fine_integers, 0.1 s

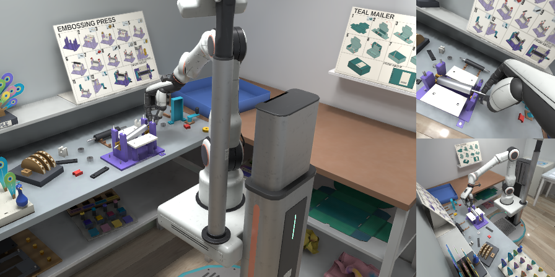R 519 -99 121, 0 24 -97, 100 0 0, 0, tips 22 54 175, 23 79 177, 9 64 89, -14 61 80, -31 59 73. Base. Camera -752 971 889, 60 -66 -46, -73 -68 2
51880,-9863,12101,-20938,-20938,-2455,0,2199,5364,17499,2308,7894,17653,940,6440,8940,-1415,6121,7967,-3101,5907,7260,0,0,0

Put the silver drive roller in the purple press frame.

51856,-10070,10983,-20577,-20591,-3161,0,2343,6822,17020,2594,6459,17132,933,6434,8917,-1456,6093,7971,-3024,5885,7319,-6,-1,-2
